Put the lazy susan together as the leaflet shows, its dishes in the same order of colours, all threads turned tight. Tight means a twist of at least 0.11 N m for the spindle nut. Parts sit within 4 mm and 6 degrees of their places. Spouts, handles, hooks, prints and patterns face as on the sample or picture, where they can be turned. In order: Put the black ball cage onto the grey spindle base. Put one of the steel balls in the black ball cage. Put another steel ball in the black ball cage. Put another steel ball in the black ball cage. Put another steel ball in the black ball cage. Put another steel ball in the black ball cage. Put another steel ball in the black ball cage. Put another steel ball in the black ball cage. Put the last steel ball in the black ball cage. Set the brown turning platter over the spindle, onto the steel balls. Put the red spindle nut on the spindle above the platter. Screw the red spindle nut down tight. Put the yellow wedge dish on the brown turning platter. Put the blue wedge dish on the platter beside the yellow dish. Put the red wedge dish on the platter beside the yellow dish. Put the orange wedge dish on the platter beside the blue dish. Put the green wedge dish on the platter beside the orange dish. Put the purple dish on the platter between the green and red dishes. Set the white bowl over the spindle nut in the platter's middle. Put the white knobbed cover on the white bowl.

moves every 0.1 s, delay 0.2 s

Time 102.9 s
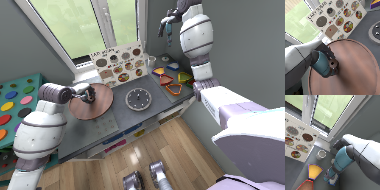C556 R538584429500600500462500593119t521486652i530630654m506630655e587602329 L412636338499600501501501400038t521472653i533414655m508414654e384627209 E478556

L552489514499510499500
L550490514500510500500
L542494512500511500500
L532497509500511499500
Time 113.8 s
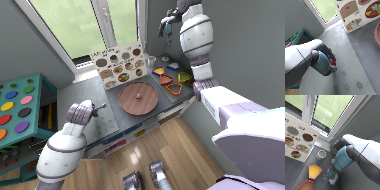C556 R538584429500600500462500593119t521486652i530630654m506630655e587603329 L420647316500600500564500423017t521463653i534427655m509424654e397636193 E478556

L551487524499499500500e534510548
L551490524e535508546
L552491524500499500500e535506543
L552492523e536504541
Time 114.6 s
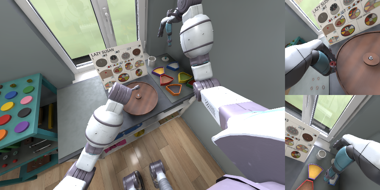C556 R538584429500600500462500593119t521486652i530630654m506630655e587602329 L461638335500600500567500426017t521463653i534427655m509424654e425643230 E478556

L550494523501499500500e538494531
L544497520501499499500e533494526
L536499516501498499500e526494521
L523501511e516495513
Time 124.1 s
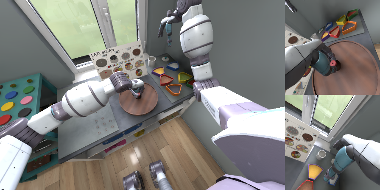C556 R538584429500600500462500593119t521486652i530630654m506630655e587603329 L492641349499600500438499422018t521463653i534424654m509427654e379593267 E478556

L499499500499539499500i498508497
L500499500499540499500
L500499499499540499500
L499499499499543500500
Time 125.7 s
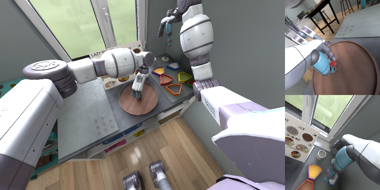C556 R538584429500600500462500593119t521486652i530630654m506630655e587602329 L492642349501600500538500593017t519463652i534425654m508426654e421559310 E478556

L498498502501511501500t501499500i500501500m500501500
Lt500500499i500499500m500499500
L498499502501501500500t500500499i500498500
Lt501500500m500499499
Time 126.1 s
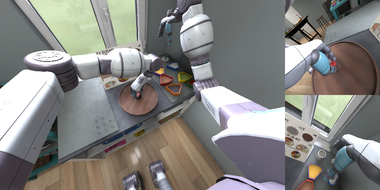C556 R538584429500600500462500593119t521486652i530630654m506630655e587602329 L492641349500600499570501571018t519464653i533425654m508426655e425554312 E478556

Lt501501500i500498500
Lt501503500i500497500m500498499
Li500497500m500498499
L501500500501497500500
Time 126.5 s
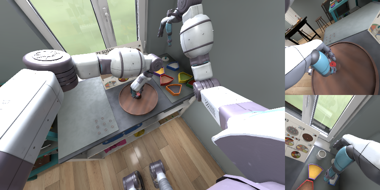C556 R538584429500600500462500593119t521486652i530630654m506630655e587602329 L491641349500600500571501570022t518466653i534423654m508423654e424554312 E478556

L501500500501490500500t500499500
L501500500501478500500t500498500e496503498
L501501500500460500500e491502497
L501500500500447499500i500498500m500499500
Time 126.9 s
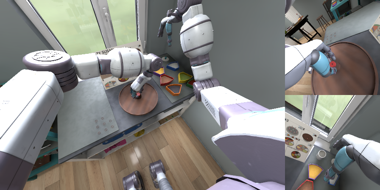C556 R538584429500600500462500593119t521486652i530630654m506630655e587602329 L491641349499600501567500574027t519468652i534420654m508421654e424554311 E478556

L500501500500441499500e469516486
L499501501500440499500i500499500
L499500500500441499500t501500500m500498500
L499501499500442499500
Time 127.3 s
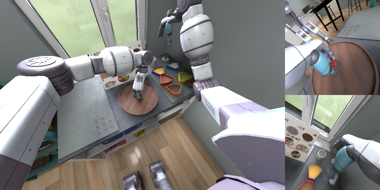C556 R538584429500600500462500593119t521486652i530630654m506630655e587602329 L492641349499600501506499600026t519466652i534419654m508421654e417558308 E478556

L499500500501441498500e447515468
L499500501501442498500i500499500m501499501
L499499500501445498500t501500501e451503466
L500499500501448498500
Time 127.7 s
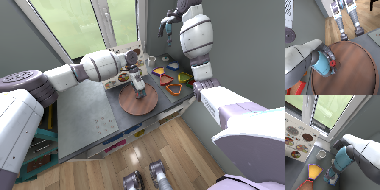C556 R538584429500600500462500593119t521486652i530630654m506630655e587603329 L492641349497600500429498571027t520466653i534419654m508419654e398565298 E478556

L500499500501455498500e465493475
L500500500501461498500
L500499500501465498500
L501499499501466498500e482505482
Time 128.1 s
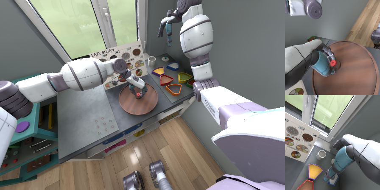C556 R538584429500600500462500593119t521486652i530630654m506630655e587603329 L492641350498600499400498505028t521466653i534418654m509418655e381564286 E478556

L501499498501466499500e488529476
L501500498501466499500e494545473
L500500500502466500500
L501501500502463500500
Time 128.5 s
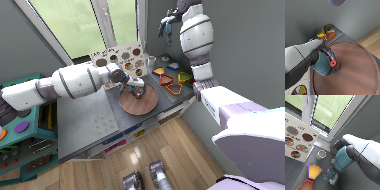C556 R538584429500600500462500593119t521486652i530630654m506630655e587603329 L492641349500600498410499457028t521466653i534418654m509418655e375567279 E478556

L501499501502460501500
L501500500501457501500
L501500500501452501500
L502500499501447501500t501500500e537539507
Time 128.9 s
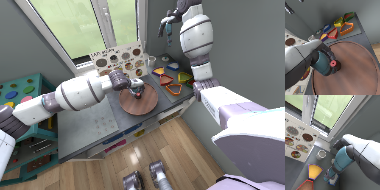C556 R538584429500600500462500593119t521486652i530630654m506630655e587603329 L492641350501600498444499417028t521466653i534418654m509418655e376582272 E478556

L502499499502446501500
L502499500502448502500e547524520
L502500500501456502500t501498500i500503500m500504500
L501499501501469502500i500504500m500505500e534511515
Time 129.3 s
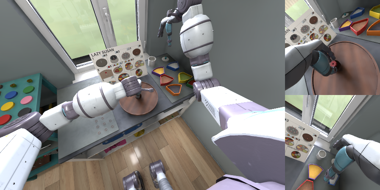C556 R538584429500600500462500593119t521486652i530630654m506630655e587602329 L491641350502600499513499401029t521467654i534418654m509418655e389597273 E478556

L500500500500483502500i500504500m500505500
Li500504500m500505500
L500500500500503501500i500504500m500505500
L500500500500511501500i500504500m500505500
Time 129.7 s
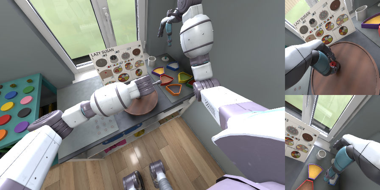C556 R538584429500600500462500593119t521486652i530630654m506630655e587602329 L491641350502600500557499418025t521467654i534421654m509422655e402603278 E478556

L500500500500525500500i500505500m500500499
L500500500500542500500i500505500e456473489
L499500500500554499500i500505500m500500499
L499500500499559499500t499494499i500501500m500502500e449459486
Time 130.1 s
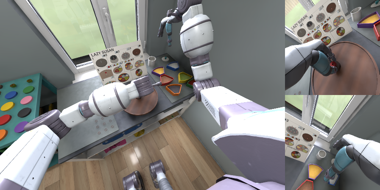C556 R538584429500600500462500593119t521486652i530630654m506630655e587602329 L492641350500600500543500409021t522467654i534426655m509426655e398601277 E478556

L499500500499556498500t499488497i499503498m500504499
L498500500499549498500t500484496i498506497m499507498e469460496
L498500500499544497500t500484496i498507497m499507497
L498499501499539498500i498508497
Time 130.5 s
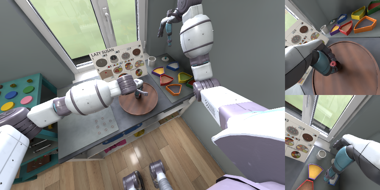C556 R538584429500600500462500593119t521486652i530630654m506630655e587603329 L492641349498600500466499406019t523466654i534427655m509425655e379585274 E478556

L498499501499535498500m500507497
L498499502499533499500e499467515
L498499502499533499500
L498499502499533499500
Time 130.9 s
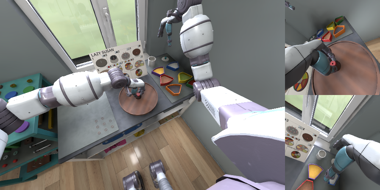C556 R538584429500600500462500593119t521486652i530630654m506630655e587603329 L492641349499600500420499440018t523464653i533426655m509426654e374571276 E478556

L498499502499533499500
L498500502499533500500e516497516
L499500501499537500500t498487496i499510497
L499500501499543501500e530501525
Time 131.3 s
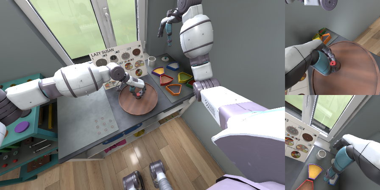C556 R538584429500600500462500593119t521486652i530630654m506630655e587603329 L492641349500600500401500483018t523463653i534425655m509425654e377566282 E478556

L499500501499549500500
L499500502499554501500e546497533
L499500501500557501500
L499499501500559501500t500488497m499510496e554487534
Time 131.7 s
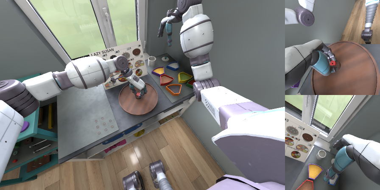C556 R538584429500600500462500593119t521486652i530630654m506630655e587602329 L492641349500600500409500542017t522462653i535426655m509424655e388566291 E478556

L499499501499559502500
L500499502500559502500e550482527
L500499502500559502500
L500498501500560502500e537478518
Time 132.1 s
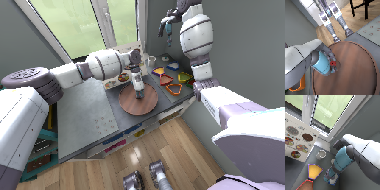C556 R538584429500600500462500593119t521486652i530630654m506630655e587602329 L492642349501600500469500595017t521462653i534426655m509424655e408564304 E478556

L500498501500555502500
L500498501500540502500t503488497e516490507
L500498501501523502500t502492498i499505498m500506498
L499499501501512501500t500498500i500501500m500501500
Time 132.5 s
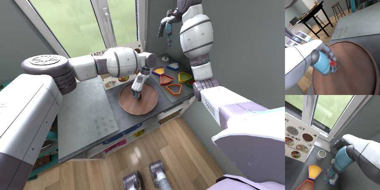C556 R538584429500600500462500593119t521486652i530630654m506630655e587603329 L492642349501600500549500587017t520463653i534427654m508425654e422556311 E478556

Lt499500500i500499500m500499500
L500499502t499500500
Lt500500499i500499500m500499500
L500499501t500501500i500499500m500499500
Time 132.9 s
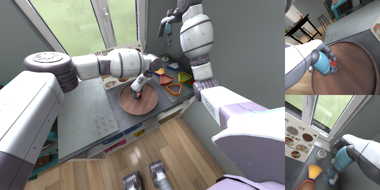C556 R538584429500600500462500593119t521486652i530630654m506630655e587603329 L492642349500600500568500574019t520465654i535426655m508424655e424555311 E478556

Lt500504500i500496500m500497500
Lt501504500i500493500m500494499
Lt501502500i499494500m501494499
L500500500500501500500t501499500m501497500
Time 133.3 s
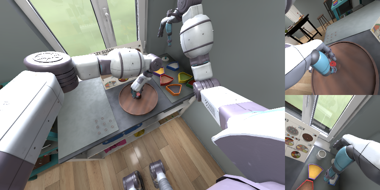C556 R538584429500600500462500593119t521486652i530630654m506630655e587603329 L492641349500600501567500574023t520466653i535424655m508421655e424555311 E478556

L500500500500498500500t501498500m501500500
L500500500500492500500
L500500500500480500500m500501500e498498500
L500500500500462500500e491498498
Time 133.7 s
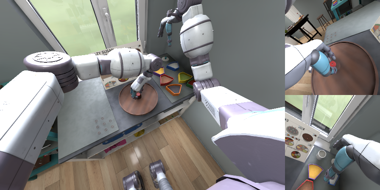C556 R538584429500600500462500593119t521486652i530630654m506630655e587603329 L492641349500600501567500574029t521467653i534418655m509417655e424555311 E478556

L500500501500448500500e480506492
L499501500500442499500e468515486
L499500500500441499500
L498500500500442498500
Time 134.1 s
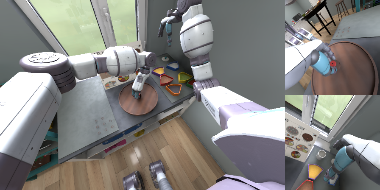C556 R538584429500600500462500593119t521486652i530630654m506630655e587603329 L492641349499600501525500597028t521466653i534418655m509417655e420556310 E478556

L499500500500442498500
L499501500500442498500e447515467
L499500500500442498500
L499499500501445498500e450502466
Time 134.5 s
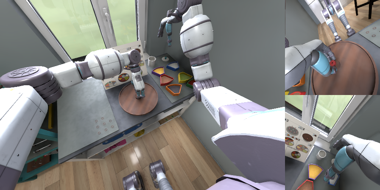C556 R538584429500600500462500593119t521486652i530630654m506630655e587603329 L492641349498600500445499583028t521466653i534418655m509418655e403564301 E478556

L499500500501449498500
L500499500501456498500
L500499499501462498500e473489481
L500499499501465499500
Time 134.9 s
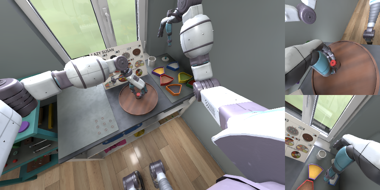C556 R538584429500600500462500593119t521486652i530630654m506630655e587603329 L492641350498600499402499520028t521466653i534418655m509418655e384564288 E478556

L500499500501467499500e483501484
L500500499501468499500e487514482
L500501499501468499500
L500499500501468500500
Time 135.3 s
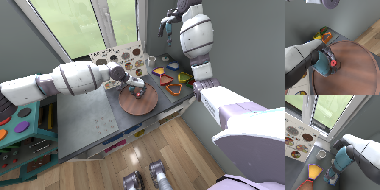C556 R538584429500600500462500593119t521486652i530630654m506630655e587602329 L491641349499600499405499468028t521466653i534418655m509418655e375561282 E478556

L501501499501466500500
L501500500502462500500
L501500500502460500500
L501499500501455501500e521538499
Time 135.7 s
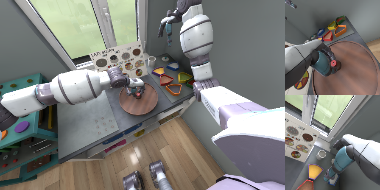C556 R538584429500600500462500593119t521486652i530630654m506630655e587603329 L491641349500600498430499429028t521466653i534418655m509418655e373569277 E478556

L501500500501449501500e532538507
L501500500501444501500
L502500500501442502500i500501500e553539518
L502500499501451502500i500504500m500504500
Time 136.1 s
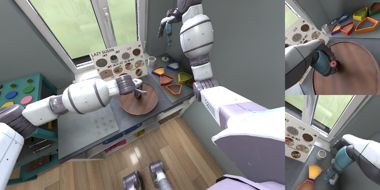C556 R538584429500600500462500593119t521486652i530630654m506630655e587603329 L491641350502600499487499401029t521467653i534418655m509418655e381585275 E478556

L502499499501467503500i500505500m500505500e537518513
L500500500500483503500i500506500m500505500
L500500501500495502500i500506500m500505500
L500501500500504501500i500506500m500505500
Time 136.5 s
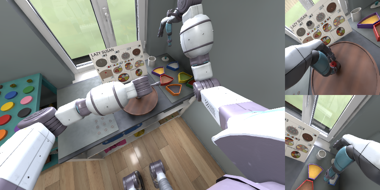C556 R538584429500600500462500593119t521486652i530630654m506630655e587602329 L491641349502600500552499414027t520468653i534421655m509420655e398598280 E478556

L500500500500512501500i500506500m500505500
L500500500500526500500i500501500m500505500e472482494
L500501500500544500500m500506500
L499500500500555499500t500494499i499505498m500502499e449464484
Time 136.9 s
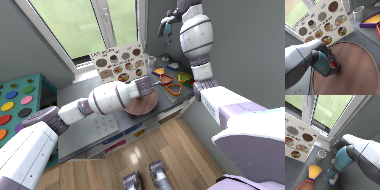C556 R538584429500600500462500593119t521486652i530630654m506630655e587603329 L491641350500600500549500413021t521468654i534427655m509426655e399597281 E478556

L499500499499558499500t500488498i499508498m500502498
L499500499499554498500t501484496i498510497m499503497e462459490
L499500499499548498500i498511496m499505497
L498500500499543498500
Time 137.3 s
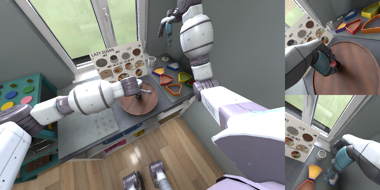C556 R538584429500600500462500593119t521486652i530630654m506630655e587603329 L492641350499600500481500402018t522466653i534426655m509429654e381584276 E478556

L498499500499538498500i498512496
L498499500499534498500t500488497e497459514
L498499501499531499500m500505498
L498499501499530500500
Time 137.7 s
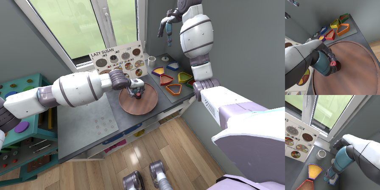C556 R538584429500600500462500593119t521486652i530630654m506630655e587603329 L492641349499600500427500432016t522464653i535426655m508429654e373569277 E478556

L498500501499531500500
L497500501499532500500
L498500501499533500500e515522506
L498500500499536500500
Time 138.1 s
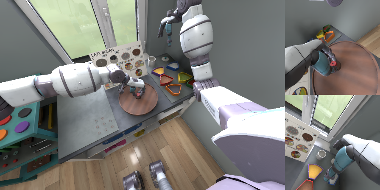C556 R538584429500600500462500593119t521486652i530630654m506630655e587603329 L492642349500600500404500471016t522464653i535426656m509428654e375559283 E478556

L498500500499541500500
L498500501499547501500
L498500501499552501500e544499532
L498500501499556502500
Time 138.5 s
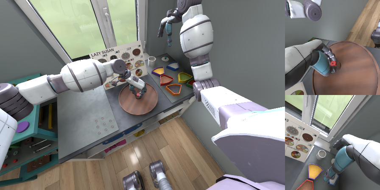C556 R538584429500600500462500593119t521486652i530630654m506630655e587603329 L492642349501600500402501522016t522463653i535425656m509428654e384567287 E478556

L498500501499558502500e553488535
L498500501500559502500
L498499501500559502500e549483527
L498499501500559502500i497514495
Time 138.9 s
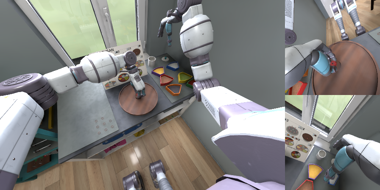C556 R538584429500600500462500593119t521486652i530630654m506630655e587602329 L492642349501600500446501584016t521463653i535426656m509427654e402566300 E478556

L498499502500559502500e538478519
L498499502500556502500
L498498503500542502500
L499499503501526502500t502492498i497509497m500505498
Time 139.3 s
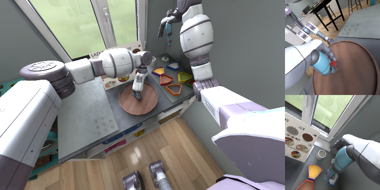C556 R538584429500600500462500593119t521486652i530630654m506630655e587603329 L492642349502600500527500596016t520463653i535427655m509427654e419560309 E478556

L499499502501514501500t501497499i499503499m500502499e504499502
L499499502501507501500t501500500i500499500m500499500
Lt501500500
Lt501500500i500499500m500499500
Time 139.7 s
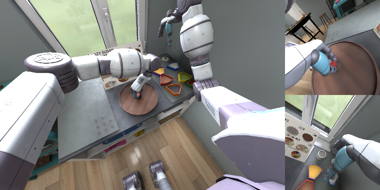C556 R538584429500600500462500593119t521486652i530630654m506630655e587603329 L492642349500600500565500576017t519464653i534427655m509427654e424556311 E478556

Lt501501500i500499500m500499500
Lt500503500i500497500m500498500
Lt501506500i500493499m500493499
Lt501504500i499492499m501492499
